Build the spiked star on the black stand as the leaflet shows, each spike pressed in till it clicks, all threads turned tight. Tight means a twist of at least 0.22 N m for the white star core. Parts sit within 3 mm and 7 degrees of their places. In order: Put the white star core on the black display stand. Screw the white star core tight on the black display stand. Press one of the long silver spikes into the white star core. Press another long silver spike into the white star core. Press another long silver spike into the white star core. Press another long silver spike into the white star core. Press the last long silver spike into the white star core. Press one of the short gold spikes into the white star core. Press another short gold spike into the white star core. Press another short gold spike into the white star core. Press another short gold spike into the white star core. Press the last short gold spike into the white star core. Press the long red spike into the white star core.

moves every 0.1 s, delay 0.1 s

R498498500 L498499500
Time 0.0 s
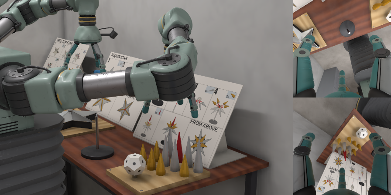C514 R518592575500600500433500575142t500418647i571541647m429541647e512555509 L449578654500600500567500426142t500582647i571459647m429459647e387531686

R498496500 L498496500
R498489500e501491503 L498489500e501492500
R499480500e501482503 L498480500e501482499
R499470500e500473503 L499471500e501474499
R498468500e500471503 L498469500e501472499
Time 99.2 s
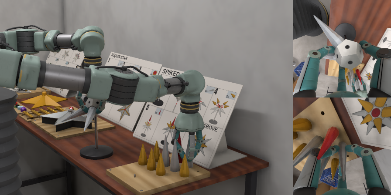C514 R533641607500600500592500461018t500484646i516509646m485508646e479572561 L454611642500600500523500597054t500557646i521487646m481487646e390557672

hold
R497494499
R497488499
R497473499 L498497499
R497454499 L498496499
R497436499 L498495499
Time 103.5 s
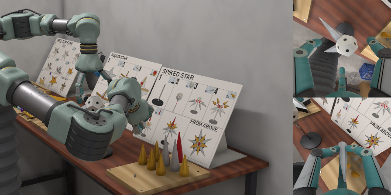C514 R492614610517555581585533460017t500485645i515509645m485509646e466586496 L450600645500600500600500509120t500574646i557467646m444468647e386543676

R446511505537502500500 L465493499t500493500
R444512504537502500500 L469503499t500495500
R444513504538502499500t500524485i467481474m534482473 L479510499
R445513504538501499500 L488513499
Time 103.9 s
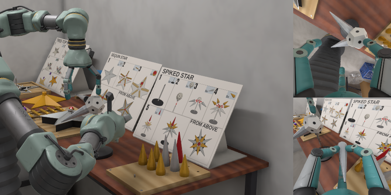C514 R474616612519518597584547475017t500485645i515509645m485509646e448605488 L440598644500600500600500509114t500566647i556467646m444468647e380541681

R446513505539501499500 L493515500
R448512507538500500500 L494515500
R453510515535499500500 L495515500
R462507524530498499500 Lt500497501
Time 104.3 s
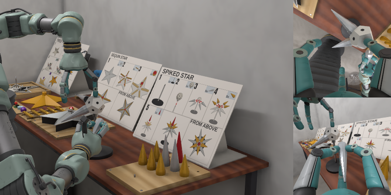C514 R457620613520476595584554496017t500485645i515509645m485509646e430620489 L438600644503600501600497509116t500568645i556467646m444468647e378543684

R477502530520498499500 Lt500495502
R491498528 Lt500494502
R499497519 Lt500494502
R501497509 Lt500494502
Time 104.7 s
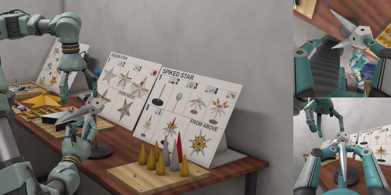C514 R449620622518455587584553510017t500485645i515509645m486509646e426630502 L438600644506600501599494509116t500568646i556467646m444468647e378545685

Lt500493502
hold
Lt500493502
Lt500492502
hold
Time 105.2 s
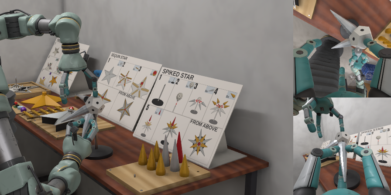C514 R449620623518455588584553510017t500485645i515509645m486509646e426631504 L438600644506600501599494509115t500567646i556467646m444468647e377545685

Lt500492502
R502500501 Lt500491502
R502501501
hold
Lt500491502
R500499500
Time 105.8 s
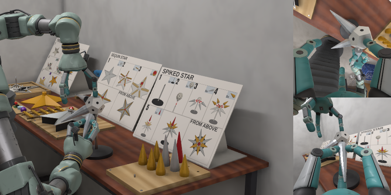C514 R450620623518455588584553510017t500485645i515509645m486509646e427631505 L438600644506600501599494509115t500566646i556467646m444468647e377545685

Lt500490502
Rt500524486i466482473
R500498501
R500496506500501501500
R500493512499503501500 Lt500490502
R501491516
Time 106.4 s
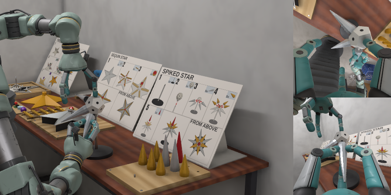C514 R450620624518455588584553510017t500485645i515509645m485509646e427631505 L438600644507600501599493509114t500566647i556467646m444468647e377545685

R501491517 L496512500t500489502
R502491515
R502492513
R502493512 L496512499
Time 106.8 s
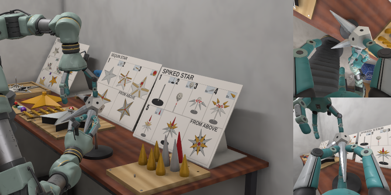C514 R450618629521456587584554507017t500485645i515509645m485509646e425633509 L438600644507600501599493509114t500566647i556467646m444468647e377545685

R502494511
R502493512 L495512497t500489502
R503492514 L495512495
R503492514t500525484i468481475m533480473
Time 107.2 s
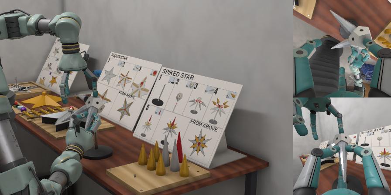C514 R451616631521456587584554507017t500485645i515509645m485509646e426634512 L438600644507600501599493509114t500566647i556467646m444468647e377545685

Lt500488502
R502494510 Lt500486502
hold
Lt500485501
